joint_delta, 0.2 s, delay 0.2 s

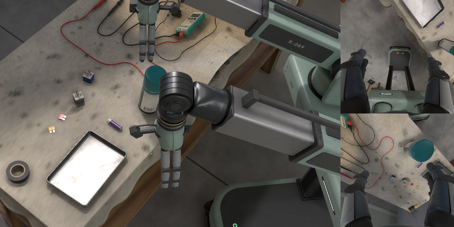R joints 16 109 166 1 -108 -102, 585 -321 243, 1 2 -100, 7 100 2, 125, tips 0 -72 146, 12 71 147, -12 71 147. L joints -10 115 182 0 -115 100, 590 79 307, 0 0 -100, 0 -100 0, 126, tips 0 75 145, 12 -74 147, -12 -74 147. Torso joints 692. Camera 743 590 1305, -15 -52 -84, -99 14 9

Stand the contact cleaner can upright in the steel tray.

R536494485594493782490t500504499i500495500m500495500
